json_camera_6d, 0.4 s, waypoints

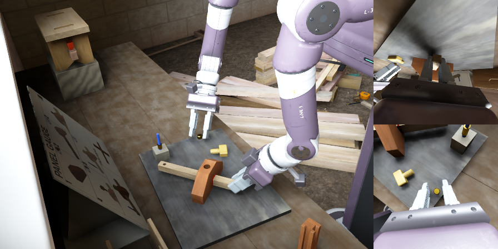R 38 29 1069, -15 99 1, -93 -15 33, 34. L 126 148 865, -51 51 69, -42 55 -72, 19. Base. Camera 676, -9 -81 -58
{"right": {"position": [0.038, 0.029, 1.069], "rotation": [-0.332, -0.041, -0.942, -0.931, -0.147, 0.335], "gripper": 0.034}, "left": {"position": [0.126, 0.148, 0.865], "rotation": [0.749, 0.660, 0.062, -0.425, 0.550, -0.719], "gripper": 0.019}, "base": [0.000, 0.000, 0.000]}

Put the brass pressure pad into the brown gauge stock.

{"right": {"position": [0.039, 0.029, 1.069], "rotation": [-0.333, -0.041, -0.942, -0.931, -0.145, 0.335], "gripper": 0.000}, "left": {"position": [0.126, 0.148, 0.864], "rotation": [0.746, 0.663, 0.067, -0.425, 0.550, -0.719], "gripper": 0.000}, "base": [0.000, 0.000, 0.000]}
